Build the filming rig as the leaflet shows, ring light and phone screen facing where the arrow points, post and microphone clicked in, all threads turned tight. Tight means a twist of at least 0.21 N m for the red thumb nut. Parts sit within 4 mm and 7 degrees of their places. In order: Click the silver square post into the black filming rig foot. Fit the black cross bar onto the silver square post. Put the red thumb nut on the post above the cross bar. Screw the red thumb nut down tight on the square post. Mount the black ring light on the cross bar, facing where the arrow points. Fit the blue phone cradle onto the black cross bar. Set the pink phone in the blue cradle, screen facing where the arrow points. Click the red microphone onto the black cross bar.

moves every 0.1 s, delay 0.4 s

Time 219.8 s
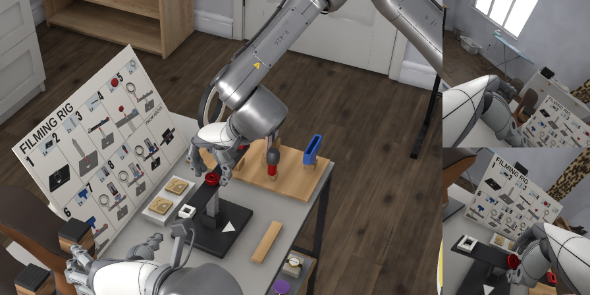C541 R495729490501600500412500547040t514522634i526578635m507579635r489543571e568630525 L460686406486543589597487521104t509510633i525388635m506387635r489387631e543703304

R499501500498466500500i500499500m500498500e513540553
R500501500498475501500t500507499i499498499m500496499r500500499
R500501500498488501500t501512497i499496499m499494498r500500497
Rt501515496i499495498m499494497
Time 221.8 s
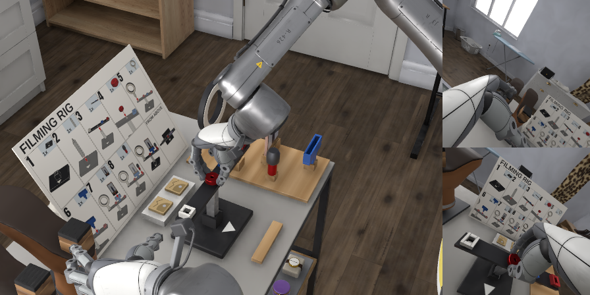C541 R496730490500600499433501574022t515531634i525568635m507569635r489547560e565630516 L460686405486543589597487521104t509510633i525388635m506387635r489387631e543703304

R501501499500553500500t500514496e480530502
R501501499500553500500t500514496
R501502499500553499500t499513496
R501502498500552499500t499511497i500497499m500495498
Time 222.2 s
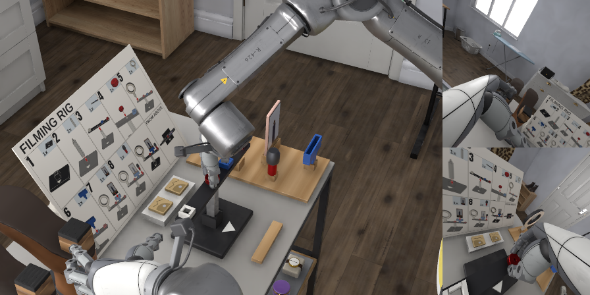C541 R496730490500600500507500600022t515531634i525568635m507569635r489547560e556638502 L460686406486543589597487522104t509510633i525388635m506387635r489387631e543703304

R501501498499543499500t500504499i500499500m500498499
R501501498499531499500t500499500i499501500m500499500
R500501498500510499500i499500500m500501500
R500502499500488500500t500499500i500501500m500502500
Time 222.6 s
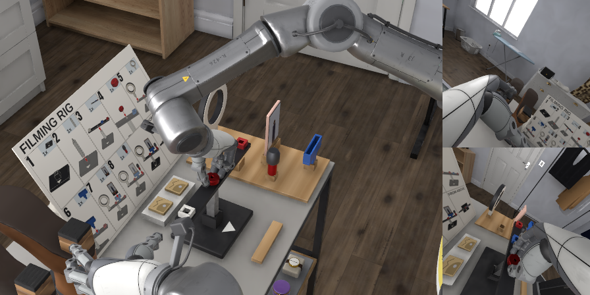C541 R496730490499600501576500565022t515531634i526568634m507570635r489547560e548652502 L460686406486543589597487522104t509510633i525388635m506387635r489387631e543703304

R500500498499468500500i500501500m500502500
R500499498499455500500t500498500i500503500m500503500e515470504
R500498498500449500500t499494500i500507500m500507500r500499503
R501497499501448500500t499493500i500508500m500508500r500499505
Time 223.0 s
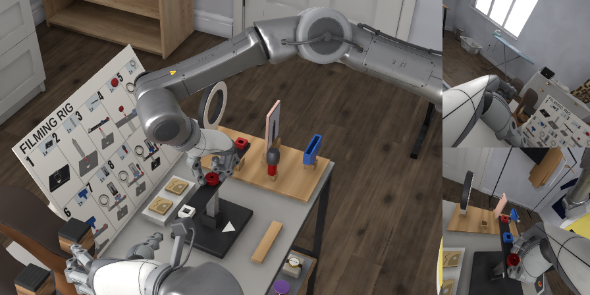C541 R496730490500600501586500552025t515529634i525570635m507570635r489547560e547656503 L460686406486543589597487521104t509510633i525388635m506387635r489387631e543703304

R500498499500447500500t499495500r500499506
R500499498500447500500r500499506e524469528
R500499498500447500500r500498505
R501499498500448500500r500498504
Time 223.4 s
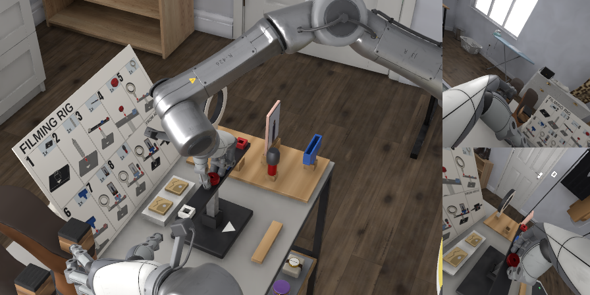C541 R496730490500600500529500596037t514524634i526577635m507577635r489546563e553643503 L460686405486543589597487521104t509510633i525388635m506387635r489387631e543703304

R501500498500448501500
R501501498499447501500t500502500m500499500r500499502e526493556
R501501499499447500500t501505500i500496500m500496500
R501502499499448500500t501508500i500493500m500492500
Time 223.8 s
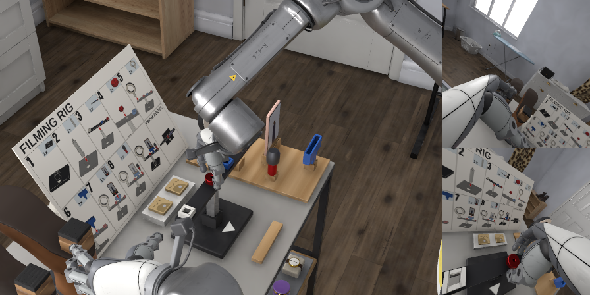C541 R496729490501600500460500592042t514522634i525579635m507580635r489544569e559635509 L461686406486543589597487521104t509510633i525388635m506387635r489387631e543703304

R501503499499450500500t501504500i500490500m500490500e522522566
R500503500499453500500t501504500i500497500m500496500
R500501499499460500500t501503500i500497500
R500501500498467500500i500498500m500501500
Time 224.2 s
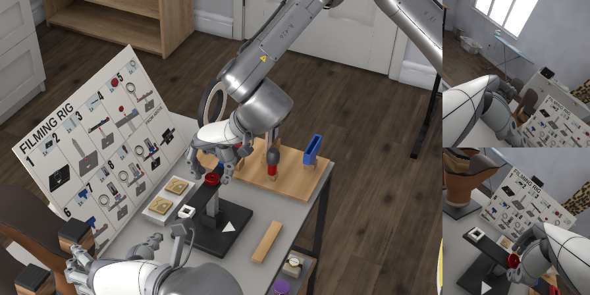C541 R496730490501600501403501525034t515526634i525576635m507576635r489543572e570634533 L461686406486543589597487521104t509510633i525388635m506387635r489387631e543703304

R499501500498478501500t500501500i500500501m500499500
Rt500506498i500499500m500496499r500501498
R500501499t501512497i499496499m500493498r500500497
R501500497499500499500t501511497m500495498r500500497
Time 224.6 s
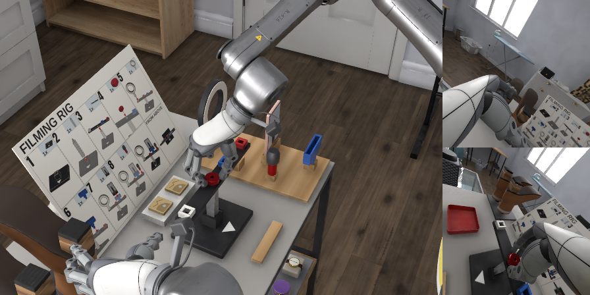C541 R496730490501600501407501464025t515530634i525570635m507572635r489543572e573647552 L460686406486543589597487521104t509510633i525388635m506387635r489387631e543703304

Rt500509498i499497499m500498499r500500497
R500500498t500510498m500497499r500500497
Rt501512497i500496499m500496499r500500497
R501500498500506500500t502521493i499492497m499492497r500500497
